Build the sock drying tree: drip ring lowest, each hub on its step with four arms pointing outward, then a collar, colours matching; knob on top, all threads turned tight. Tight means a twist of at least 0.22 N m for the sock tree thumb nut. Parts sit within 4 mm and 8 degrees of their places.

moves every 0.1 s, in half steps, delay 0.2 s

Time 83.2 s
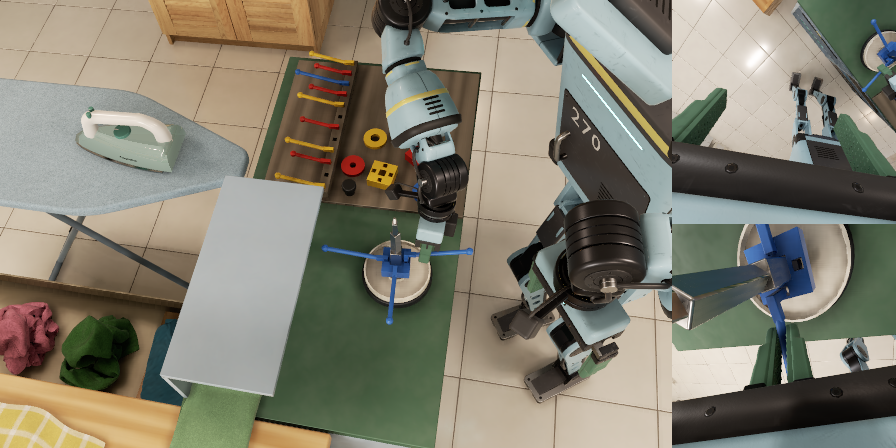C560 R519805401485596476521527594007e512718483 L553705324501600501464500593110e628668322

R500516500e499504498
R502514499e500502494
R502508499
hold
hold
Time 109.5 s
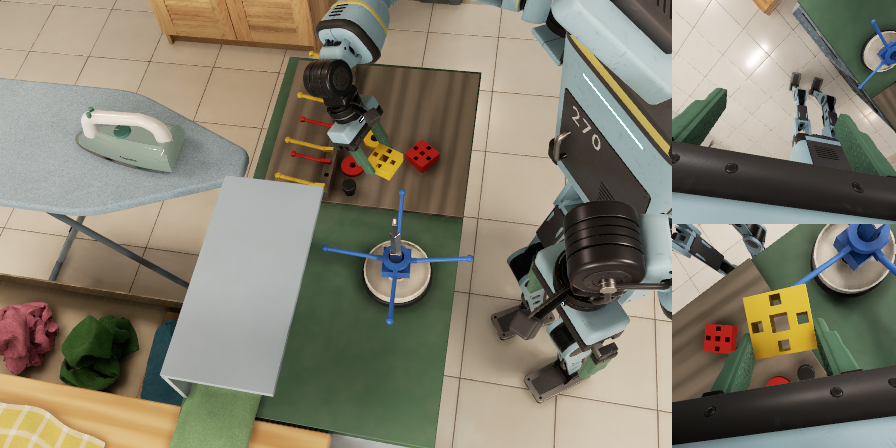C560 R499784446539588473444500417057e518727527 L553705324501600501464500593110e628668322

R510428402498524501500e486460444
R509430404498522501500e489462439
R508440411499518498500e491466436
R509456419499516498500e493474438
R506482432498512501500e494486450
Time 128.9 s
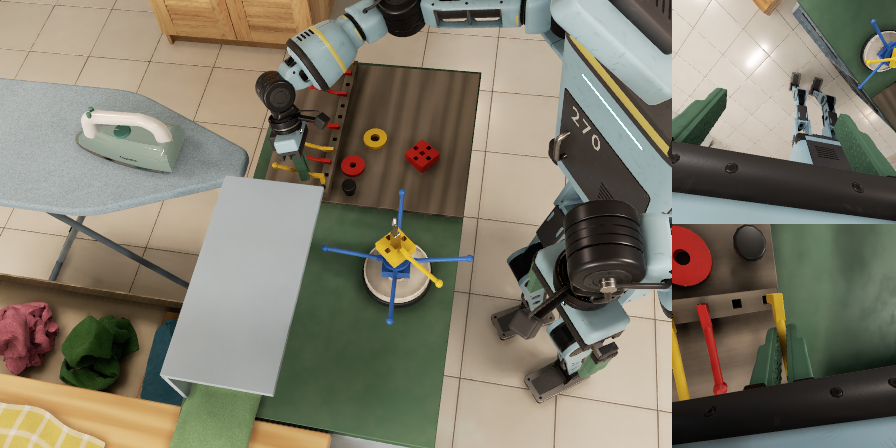C560 R457810458518591463493464407007e513743513 L553705324501600501464500593110e628668322

R556422464500474500500
R579438449500470500500e505462517
R591460440500468500500
R593476433500466500500
R588486422500462500500
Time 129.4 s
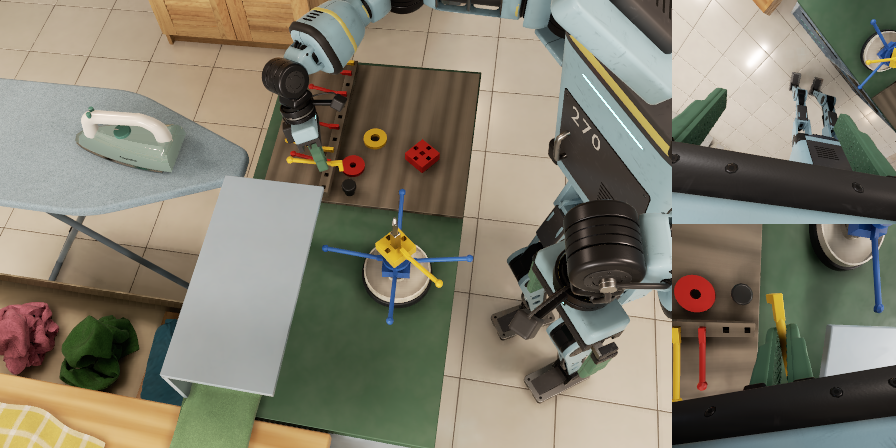C560 R472791449525592469514465408007e514733518 L553705324501600501464500593110e628668322

R575486411498462501500e484490448
R556488402498464501500e480490420
R537488392500466500500e482496397
R517486388500468500500e487498379
R503492389498470501500e497502370
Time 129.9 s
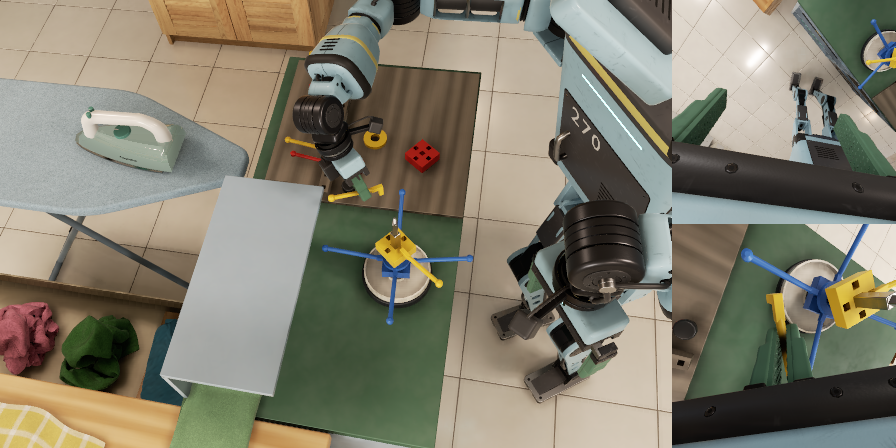C560 R492787425533592479545465418007e511730508 L553705324501600501464500593110e628668322

R495492398499476502500
R494492410499480502500
R499498428499486502500
R502504448501492502500
R506512478
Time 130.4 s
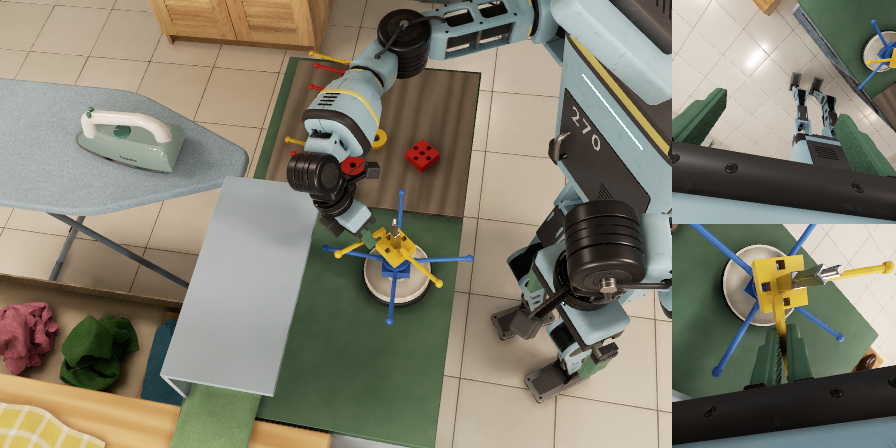C560 R493784398538592487563464432007e512730474 L553705324501600501464500593110e628668322

R513518501
R509512510
hold
hold
hold
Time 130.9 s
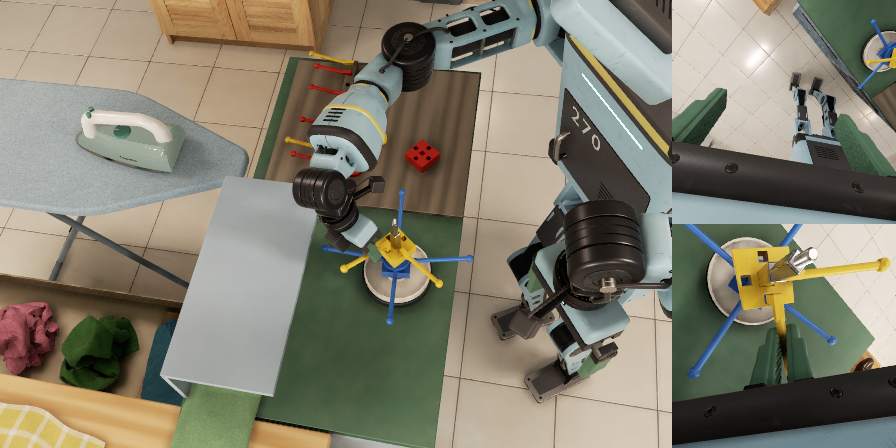C560 R495787394537592488565465433007e514732467 L553705324501600501464500593110e628668322

R499506498498500499500
R499512498
R499516498
R499514498
R499512498
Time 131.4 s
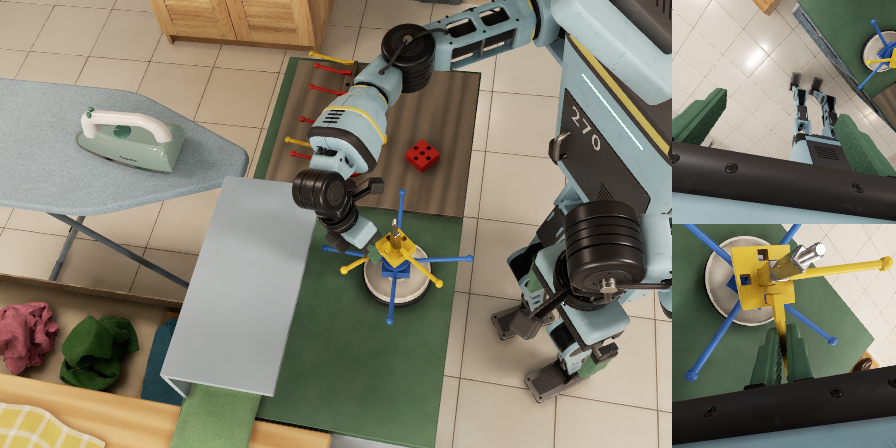C560 R495789394538592487565464433007e514733467 L553705324501600501464500593110e628668322

hold
hold
R499508498
R499518496
R499520496
R499514496498500501500
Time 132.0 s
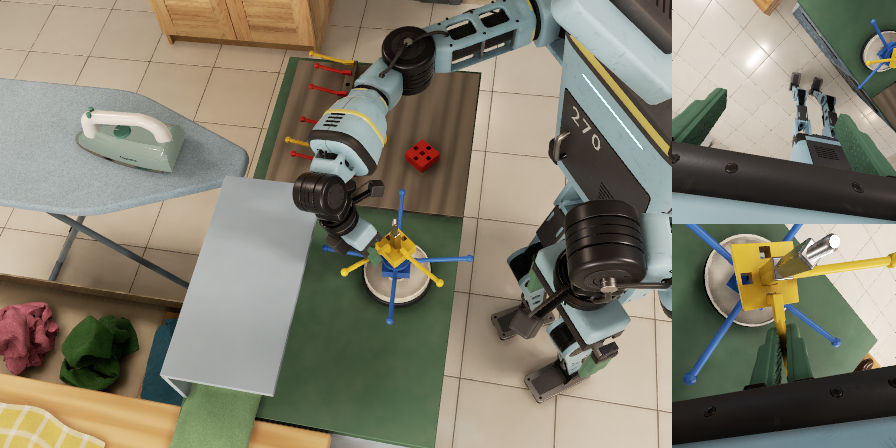C560 R495791394538592487565464433007e514735466 L553705324501600501464500593110e628668322

R499508496
hold
hold
R499502498498500501515
R499500498500500500500
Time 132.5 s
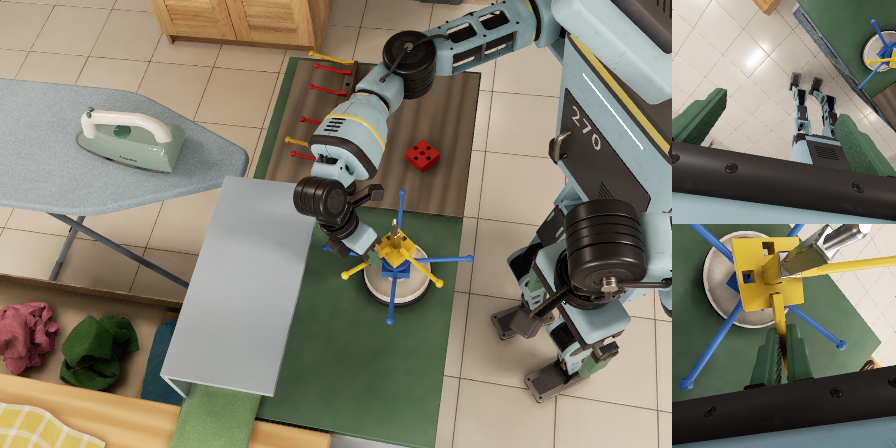C560 R495794394538592487565464434007e514736466 L553705324501600501464500593110e628668322

hold
hold
hold
hold
R500500500
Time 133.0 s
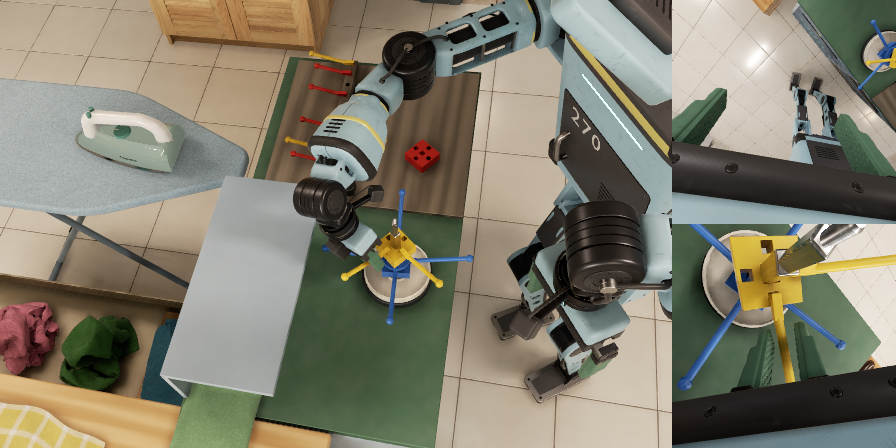C560 R495794393538592488565464434022e514736466 L553705324501600501464500593110e628668322

hold
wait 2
R493480504e500484500
R485466513e496474507
R487476543503506503500e486478547
R498500575505514505500e478488593
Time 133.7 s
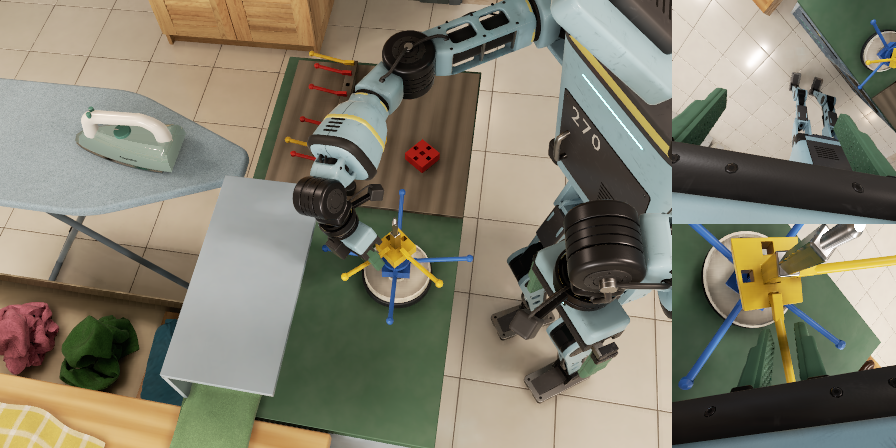C560 R493791394538592487565464434022e514733467 L553705324501600501464500593110e628668322

R504514603508522508500e480488622
R508528618515528508496e490490627
R507532623517534508500e498490621
R501530622519540509500e508488610
R489532624523542508500e513492594
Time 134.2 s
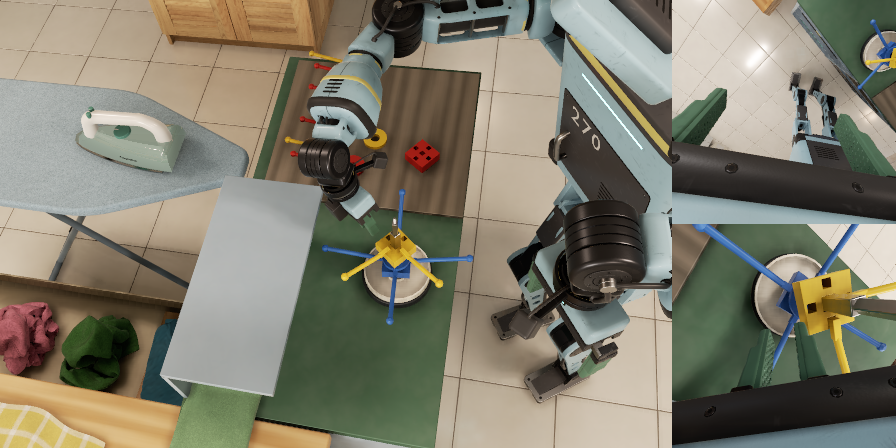C560 R493793415531594489556472422018e510731491 L553705324501600501464500593110e628668322

R476532623524542506500e517496576
R460536619526544503500e514500556
R445534611525544501500e511504539
R433534604525542499500e505510517
R423528596523540500500e499512498
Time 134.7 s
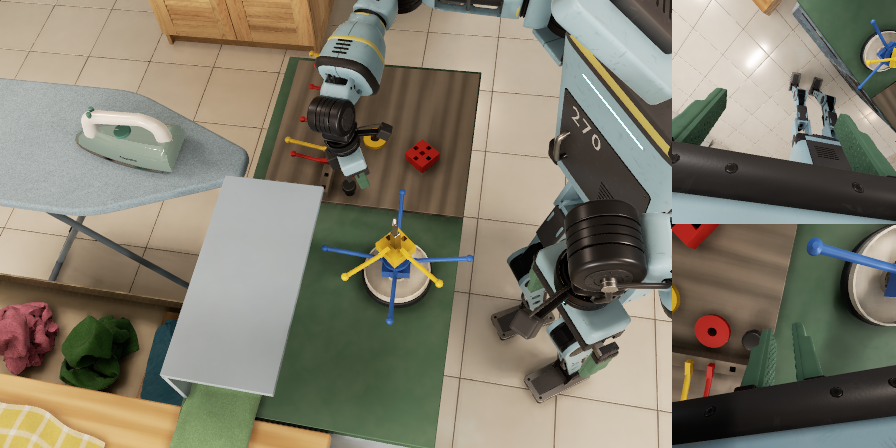C560 R487802452521598500517496401018e514729517 L553705324501600501464500593110e628668322

R423528588520536499500e495518483
R428528578518530497500e491522469
R437524565513522496500
R446520552510516497500
R465522537506510500500
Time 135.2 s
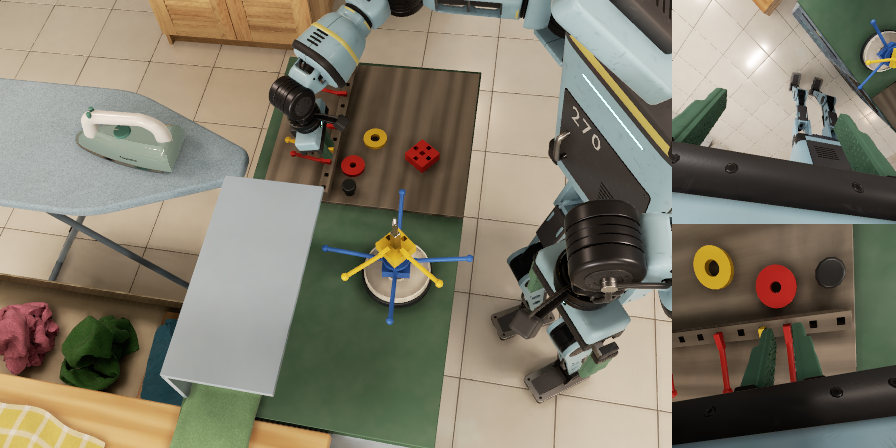C560 R468810474524596510485514402018e513733514 L553705324501600501464500593110e628668322

R481524522504504501500
R492514508
hold
R499500498
hold
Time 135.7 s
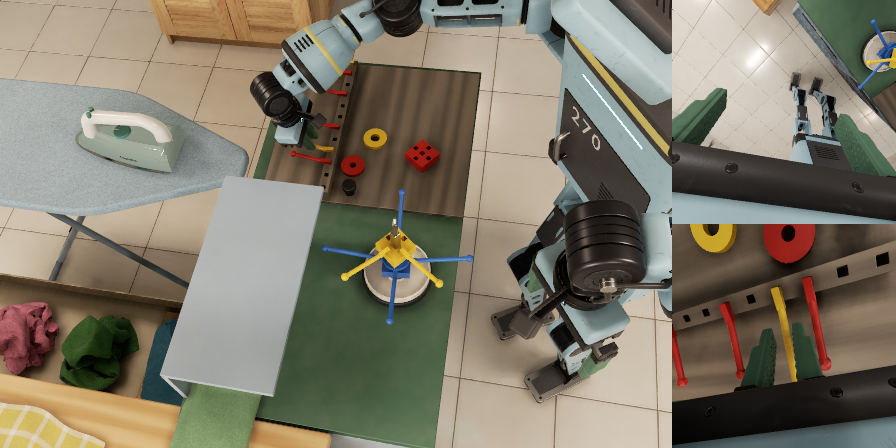C560 R460815483527596513476519405018e512739507 L553705324501600501464500593110e628668322

R502504499
R505518503
R507532504
R510536506
R509530504
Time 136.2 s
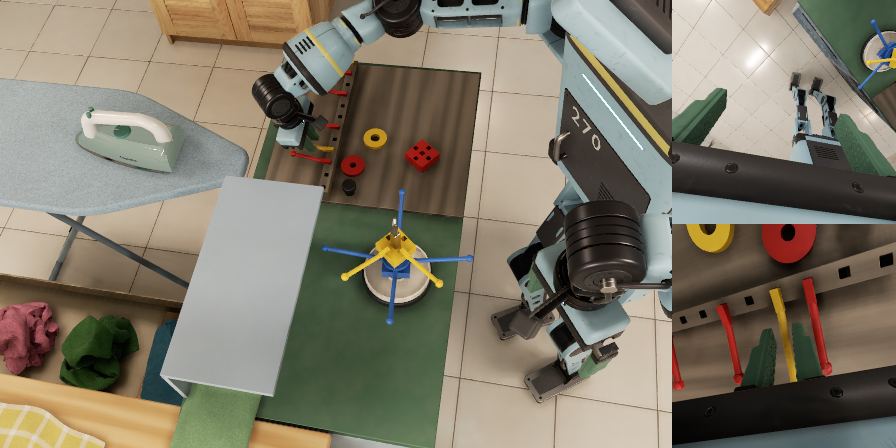C560 R460818484527596513477520405018e512740508 L553705324501600501464500593110e628668322

R505516503
hold
hold
R500500500500500500482
hold
hold
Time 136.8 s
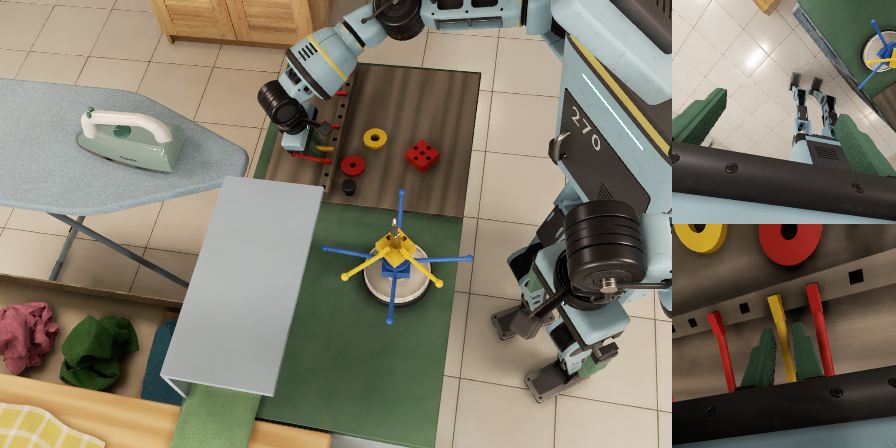C560 R462823484526596513477519405018e512743509 L553705324501600501464500593110e628668322

hold
hold
hold
R500488500
R500476500
R500466500
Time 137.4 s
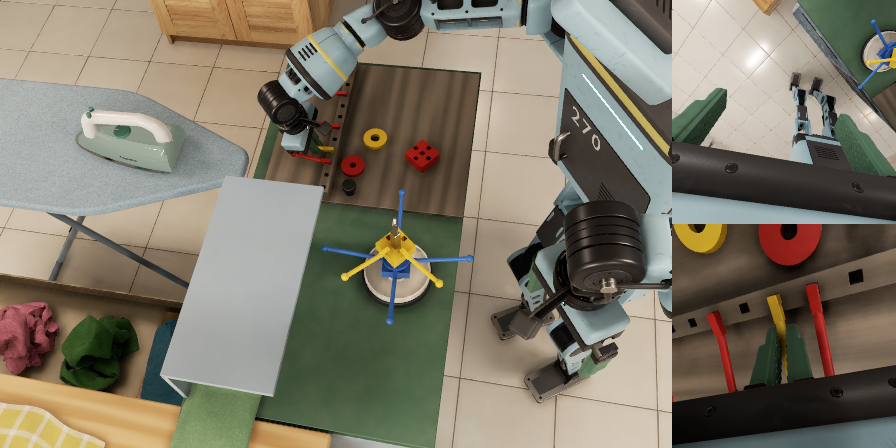C560 R462823484527596513476519405007e512743509 L553705324501600501464500593110e628668322

R501460498e498472509
R509456481500502500500
R518454460500508500500
R531456433500516500500
R544458411500524500500
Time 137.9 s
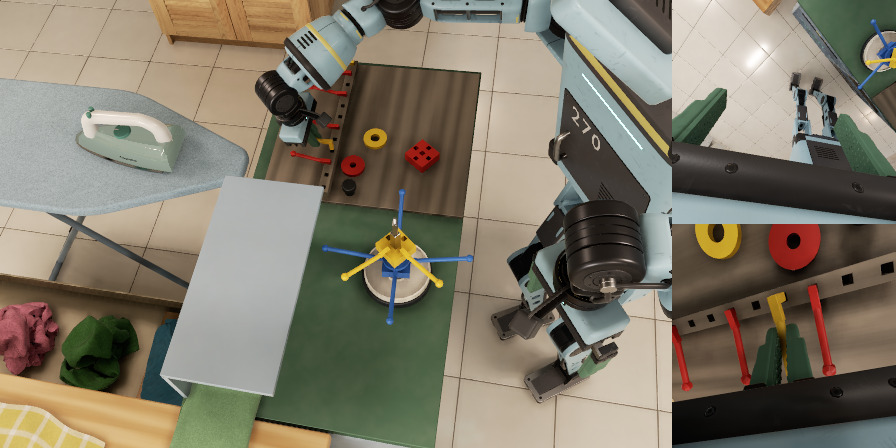C560 R463812482526596513475519405007e512735512 L553705324501600501464500593110e628668322

R550456397500532500500e496470485
R553454390500538500500e496468476
R554454388500540500500e496472472
R553454390501540502500e495474468
R551454391501540502500e496474464
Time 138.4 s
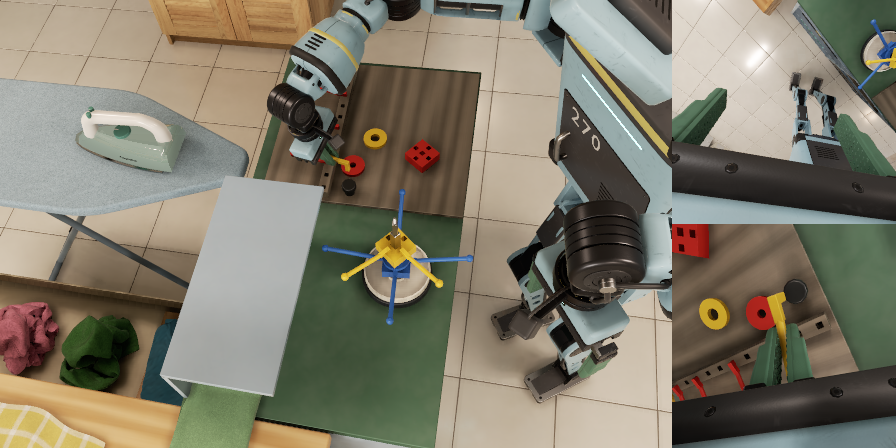C560 R475801459528596507453520414007e512729509 L553705324501600501464500593110e628668322

R551454392500538500500e497474457
R546456398498534501500e500474454
R543464409500528500500
R537472423500518500500
R531486440500512500500
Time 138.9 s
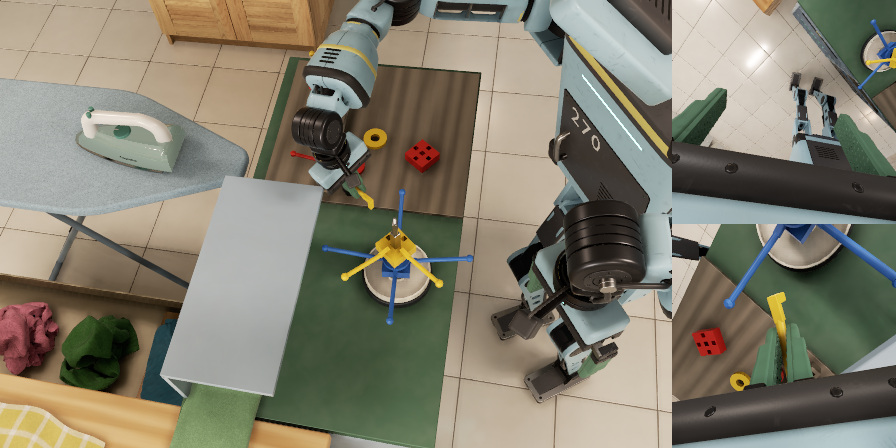C560 R489789430527596498426519436007e511721498 L553705324501600501464500593110e628668322

R524502458
R518514474
R509514487
hold
hold
